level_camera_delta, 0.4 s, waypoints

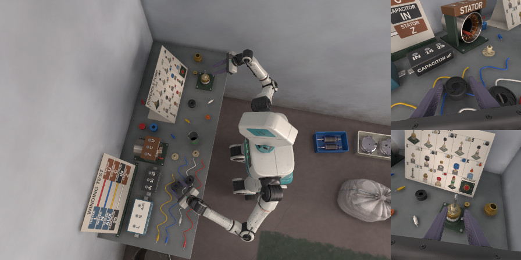R 45 1746 909, -73 68 2, 3 0 100, 41. L -207 1889 196, -61 57 55, 67 -1 74, 68. Base. Camera 1912, -4 96 28, 100 4 0

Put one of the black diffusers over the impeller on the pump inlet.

R500500500500500500500 L500496500500500500480
